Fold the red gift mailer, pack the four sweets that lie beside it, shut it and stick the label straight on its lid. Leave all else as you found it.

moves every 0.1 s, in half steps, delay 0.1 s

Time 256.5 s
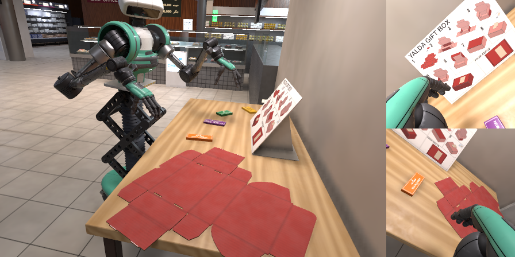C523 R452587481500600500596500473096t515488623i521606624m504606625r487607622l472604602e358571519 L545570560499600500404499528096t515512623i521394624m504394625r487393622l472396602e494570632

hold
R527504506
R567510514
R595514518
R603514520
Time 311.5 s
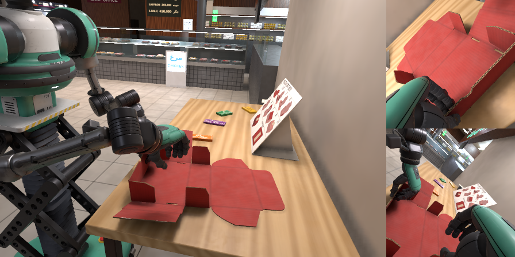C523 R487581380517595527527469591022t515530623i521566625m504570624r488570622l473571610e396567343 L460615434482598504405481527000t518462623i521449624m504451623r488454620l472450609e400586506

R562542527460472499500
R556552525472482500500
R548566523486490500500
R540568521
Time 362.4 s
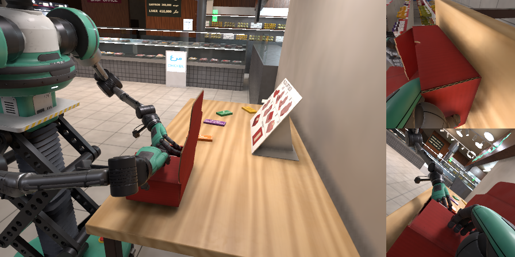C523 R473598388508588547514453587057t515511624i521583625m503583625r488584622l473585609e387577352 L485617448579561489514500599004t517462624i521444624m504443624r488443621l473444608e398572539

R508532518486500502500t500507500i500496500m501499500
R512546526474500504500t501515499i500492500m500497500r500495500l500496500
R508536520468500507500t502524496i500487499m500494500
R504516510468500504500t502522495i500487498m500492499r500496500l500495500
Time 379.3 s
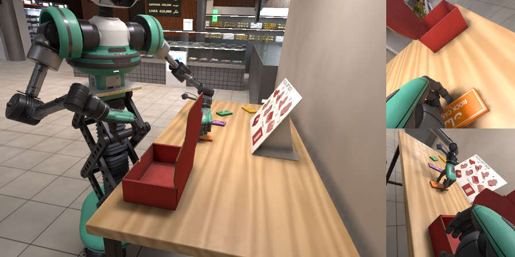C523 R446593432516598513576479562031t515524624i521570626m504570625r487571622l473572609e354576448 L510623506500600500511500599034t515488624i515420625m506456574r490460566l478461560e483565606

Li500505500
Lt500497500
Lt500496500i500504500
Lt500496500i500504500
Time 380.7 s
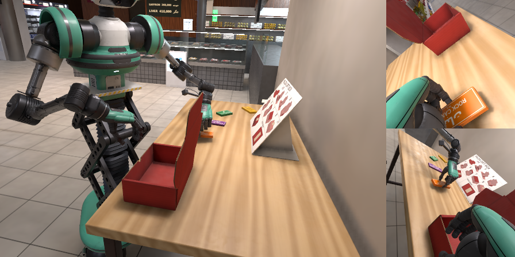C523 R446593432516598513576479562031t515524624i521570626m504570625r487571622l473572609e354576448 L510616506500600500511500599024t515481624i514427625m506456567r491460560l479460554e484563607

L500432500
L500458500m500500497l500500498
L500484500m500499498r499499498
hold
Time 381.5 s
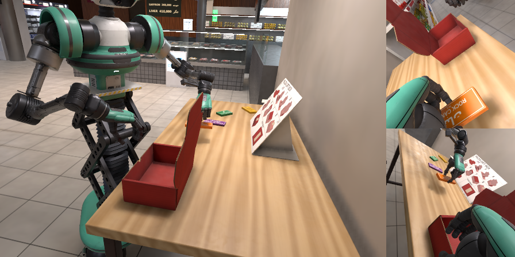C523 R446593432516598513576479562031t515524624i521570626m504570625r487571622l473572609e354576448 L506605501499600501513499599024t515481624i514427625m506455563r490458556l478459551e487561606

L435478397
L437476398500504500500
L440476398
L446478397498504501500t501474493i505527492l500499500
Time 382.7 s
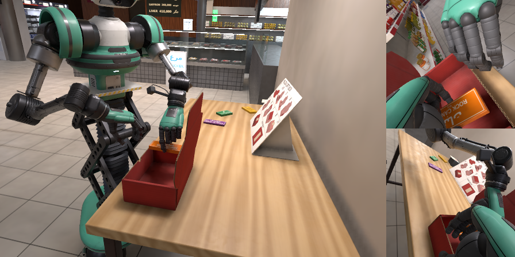C523 R446593432516598513576479562031t515524624i521570626m504570625r487571622l473572609e354576448 L479601432500600502520498598024t513481624i517427625m506455563r490457556l478458551e485567539

L501568486t504475494
L501578502497500499500
L502576503
L501562502497500499500
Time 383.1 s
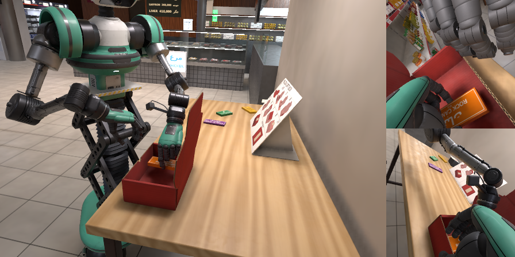C523 R446593432516598513576479562031t515524624i521570626m504570625r487571622l473572609e354576448 L478615428500600501520499598024t514481624i517427625m506455563r490457556l478458551e481567535

L503542501t502480496i501520495
L500520500t501493499i500507499
Lt500501500i500499500
Li501498500
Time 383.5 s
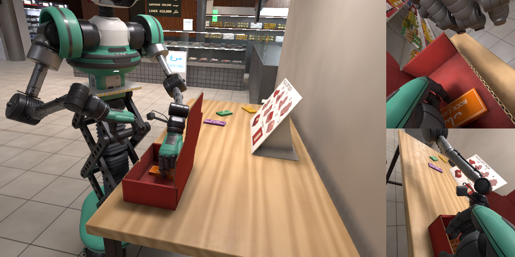C523 R446593432516598513576479562031t515524624i521570626m504570625r487571622l473572609e354576448 L479622428500600500520500598026t514482624i516427625m506455563r490457556l478458551e478569535

Lt500501500i501498500
Lt500502500i500498500
Lt500506500i500494500m500500502r500501501l500501501
Lt501508500i499490500m500501506r500501502
L501502502t501507500i499489500m500502507r500502506l500501504
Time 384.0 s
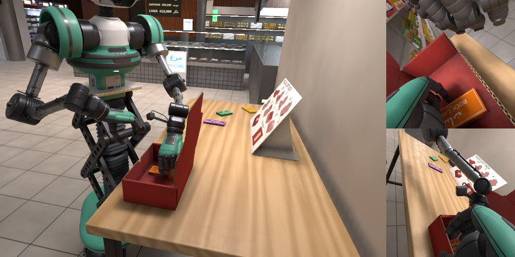C523 R446593432516598513576479562031t515524624i521570626m504570625r487571622l473572609e354576448 L479622428500600500520500598032t514486624i516423625m506456564r490457556l478458551e478569535

Lt502505500i499491500m500501507r500501504l501503505
L501498502t501500500i499493500m500500505r500503504l501502505
L500470500i499496500r500501505l501501504
L500438500t500497500i500502500m500499502r500500505l501500503
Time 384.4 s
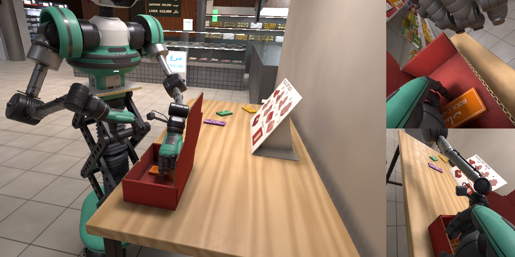C523 R446593432516598513576479562031t515524624i521570626m504570625r487571622l473572609e354576448 L479622429500600500520500598042t515491624i515412625m506457573r490460562l478461557e478569535

L500420500t500489500i501513500m500500499r500499502l500500501
L500420500t499499500i500502500m500500501r500500501l500500501
L500418500t500498500i500503500
L500426500t500505500i500498500
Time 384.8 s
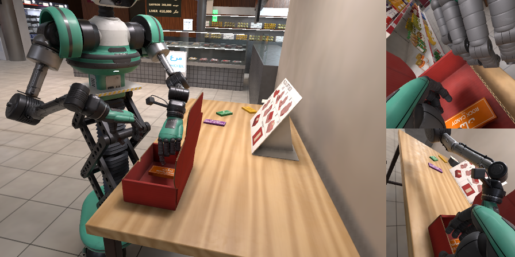C523 R446593432516598513576479562031t515524624i521570626m504570625r487571622l473572609e354576448 L479605428500600500520500598033t515486624i515418625m506457574r490460566l479461559e482567535

L500454500t500503500
L500482500
hold
hold
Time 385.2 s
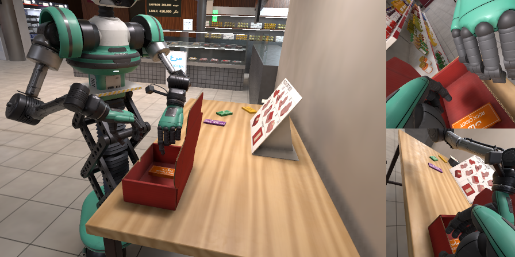C523 R446593432516598513576479562031t515524624i521570626m504570625r487571622l473572609e354576448 L479597428500600500520500598037t515489624i515418625m506457574r490460566l479461559e484565534

L509498549501500497500t500503500i500497500
L520494598500502496500t500508500i500492500
L528494622498502497500t500509500i500491500
L529494620500504496500
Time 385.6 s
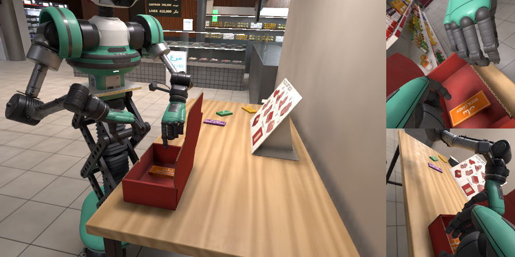C523 R446593432516598513576479562031t515524624i521570626m504570625r487571622l473572609e354576448 L482596441502600499520500598045t515494624i515412625m506457574r490460566l479461559e486568543

L532498617500504496500
L535502615501504494500
L540506614501504494500
L544508614501504494500
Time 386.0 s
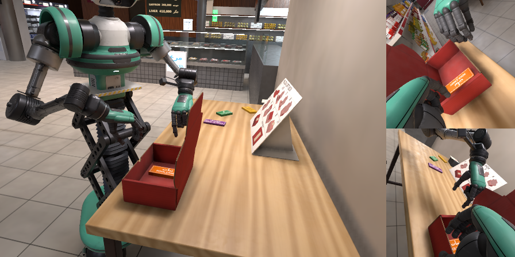C523 R446593432516598513576479562031t515524624i521570626m504570625r487571622l473572609e354576448 L489596465507600498523501597051t515499624i515408625m506457574r490460566l479461559e491570567

L547510612500504496500
L549510611500504496500
L552512609500504493500
L553514606500504493500
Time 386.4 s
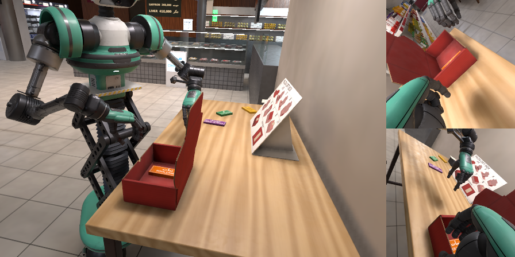C523 R446593432516598513576479562031t515524624i521570626m504570625r487571622l473572609e354576448 L499598489511599496525501597051t515499624i515408625m506457574r490460566l479461559e493564592

L553514606500504493500
L553514606499504494500
L548514597500502496500
L544512588500502496500e511364549
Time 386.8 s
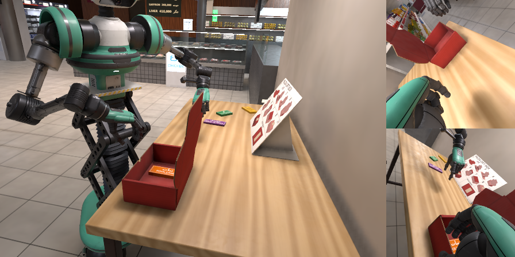C523 R446593432516598513576479562031t515524624i521570626m504570625r487571622l473572609e354576448 L511601511516599495528501596051t515499624i515408625m506457574r490460566l479461559e492546615

L538510578500504496500
Re502500499 L532508567e529334489
L529506562501502497500e513382483
L536504570500500496500
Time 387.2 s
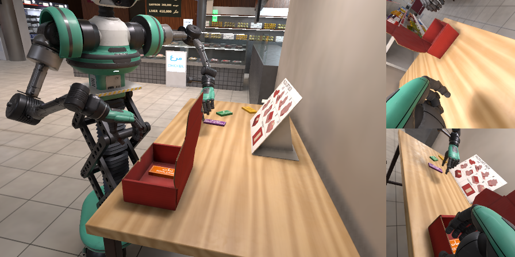C523 R446593432516598513576479562031t515524624i521570626m504570625r487571622l473572609e354576448 L518603527519598494530500595051t515499624i515408625m506457574r490460566l479461559e496513620

L539508586499500494500
L544510602499502494500
L545510611499504494500
R500500500 L539508605
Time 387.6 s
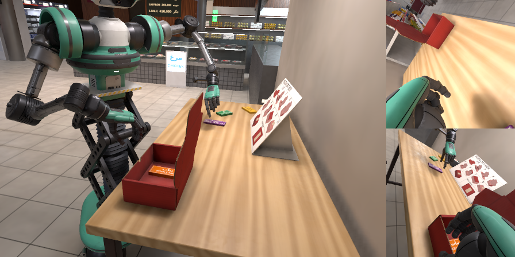C523 R446593432516598513576479562031t515524624i521570626m504570625r487571622l473572609e354576448 L527604546523597493530500595051t515499624i515408625m506457574r490460566l479461559e492502622

L524504565499502498500
L507504524
hold
L497500499
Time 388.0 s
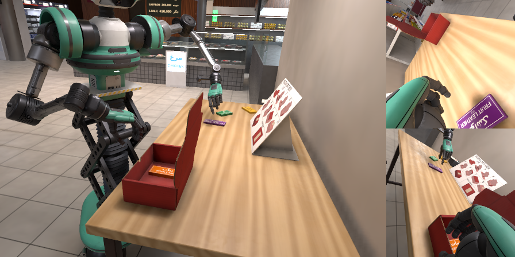C523 R446593432516598513576479562031t515524624i521570626m504570625r487571622l473572609e354576448 L532605557525597491532501595051t515499624i515408625m506457574r490460566l479461559e487501626

L497506499t500497500i500503500
L501538506t500496500i500504500
L506570510t500488500i500512500m500500498r500499498l500500498
L507570507500502500500t500497500i500503500m500500499r499500500l501500500
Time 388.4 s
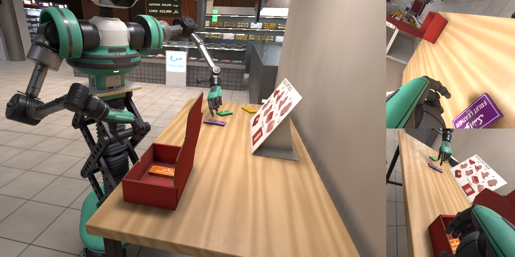C523 R446593432516598513576479562031t515524624i521570626m504570625r487571622l473572609e354576448 L532611558524597492532500595046t515496624i515412625m506457574r490460566l479461559e488503626

L503554505t500502500i500497500m500500501r500500501l500500501
L499542503m500500501
L500534500i500497500
L497520499
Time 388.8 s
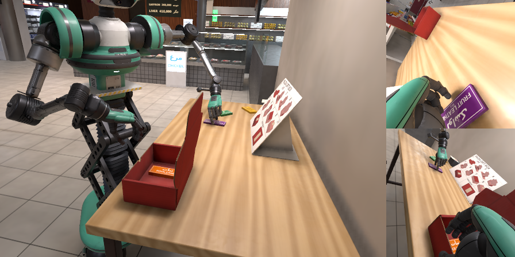C523 R447593432516598513576479562031t515524624i521570626m504570625r487571622l473572609e354576448 L533622559524597491532500595046t515495624i515411625m506457574r490460566l478461560e491513624

L498508501502500499500
hold
L501508502t502499500
L501506502t502497500i501503500
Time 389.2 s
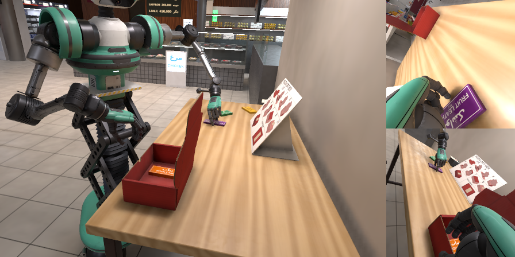C523 R446593432516598513576479562031t515524624i521570626m504570625r487571622l473572609e354576448 L532623559525597491532500595047t514496624i514411625m506457574r490460566l478461560e492514624

L501502502t501495500i500505500
L501498502i501506500
L501496502t501495500i501506500
Lt501495500i501506500
Lt500496500i500506500
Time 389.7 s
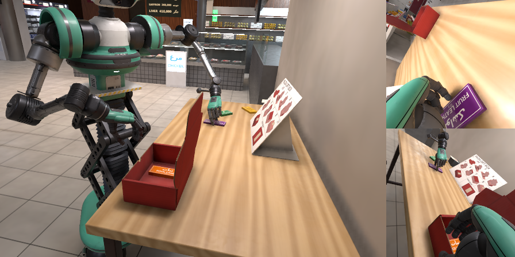C523 R447593432516598513576479562031t515524624i521570626m504570625r487571622l473572609e354576448 L533623559524597492532500595040t515491624i515416625m506457574r490460566l478461560e492513624

Lt500496500i500505500
Lt500496500i500505500
Lt500496500i500505500
Li500504500
